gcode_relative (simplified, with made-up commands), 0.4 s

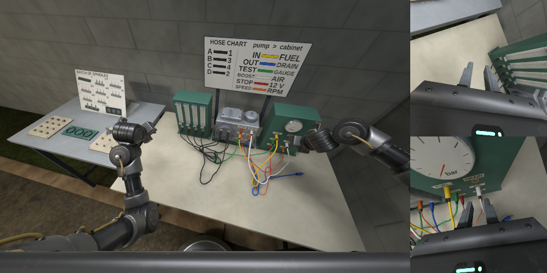R 567 -455 170, 56 -15 -82, -25 -97 0, 25. L 603 275 212, 67 1 -74, 46 -79 40, 25. Base. Head 0 48. Camera 129 0 719, 67 0 -74, 0 -100 0

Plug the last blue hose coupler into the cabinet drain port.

T1 G91 G1 X-26.9 Y-23.5 Z-12.4 A0.1 B0.0 C-8.3 S31.2
